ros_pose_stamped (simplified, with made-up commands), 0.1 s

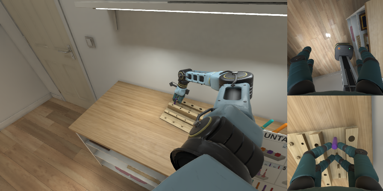R 340 -661 64, 0 0 -100, 6 -100 0, 10, tips 18 -14 130, 19 12 130, -19 5 131, -19 -7 131. L 509 213 341, 0 0 -100, 0 -100 0, 112, tips 19 66 131, 19 -66 131, -19 -66 131, -19 66 131. Base. Head -46 41. Camera 112 -62 634, 52 -54 -66, -72 -70 0
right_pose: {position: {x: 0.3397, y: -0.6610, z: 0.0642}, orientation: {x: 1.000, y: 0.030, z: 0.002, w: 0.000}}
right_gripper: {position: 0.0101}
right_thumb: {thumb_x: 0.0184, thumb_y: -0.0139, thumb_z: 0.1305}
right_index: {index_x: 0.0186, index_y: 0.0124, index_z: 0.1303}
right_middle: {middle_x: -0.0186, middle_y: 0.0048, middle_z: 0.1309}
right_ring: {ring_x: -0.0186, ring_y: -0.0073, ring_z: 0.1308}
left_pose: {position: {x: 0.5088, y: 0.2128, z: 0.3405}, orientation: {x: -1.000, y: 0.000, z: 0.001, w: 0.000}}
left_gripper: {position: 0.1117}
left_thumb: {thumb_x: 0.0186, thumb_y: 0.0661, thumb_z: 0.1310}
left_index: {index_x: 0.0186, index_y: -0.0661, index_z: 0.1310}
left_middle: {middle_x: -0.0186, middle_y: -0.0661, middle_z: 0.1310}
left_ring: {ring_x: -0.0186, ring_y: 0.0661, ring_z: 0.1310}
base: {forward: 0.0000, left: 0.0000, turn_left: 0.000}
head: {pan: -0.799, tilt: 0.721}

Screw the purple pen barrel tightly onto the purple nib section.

right_gripper: {position: 0.0000}
right_thumb: {thumb_x: 0.0183, thumb_y: -0.0084, thumb_z: 0.1290}
right_index: {index_x: 0.0186, index_y: 0.0037, index_z: 0.1269}
right_middle: {middle_x: -0.0186, middle_y: -0.0051, middle_z: 0.1266}
right_ring: {ring_x: -0.0186, ring_y: 0.0019, ring_z: 0.1266}
head: {pan: -0.797, tilt: 0.721}
